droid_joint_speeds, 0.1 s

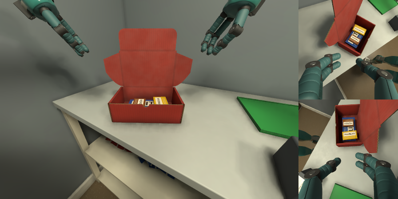R joints 105 66 -90 82 -54 72 -146, 535 -190 1058, 3 38 -92, 100 -3 1, 35, tips 0 -27 145, 12 25 146, -12 26 146. L joints 109 74 -100 88 -46 57 -130, 540 210 1057, 15 -49 -86, -90 -43 8, 36, tips 0 27 145, 12 -26 146, -12 -26 146. Torso joints 481. Base. Head 0 28. Camera 199 0 1064, 88 0 -47, 0 -100 0

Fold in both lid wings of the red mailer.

[-0.16, -0.05, 0.14, -0.34, 0.13, -0.02, -0.33, 0.71, 0.000, 0.000, 0.000, 0.000, 0.000, 0.000, 0.000, 0.000, 0.000, -0.17, -0.46, 0.26, -0.90, 0.14, 0.59, -0.97, 0.71, 0.000, 0.000, 0.000, 0.000, 0.000, 0.000, 0.000, 0.000, 0.000, 0.000, 0.000, 0.000, 0.00, 0.00, 0.00]
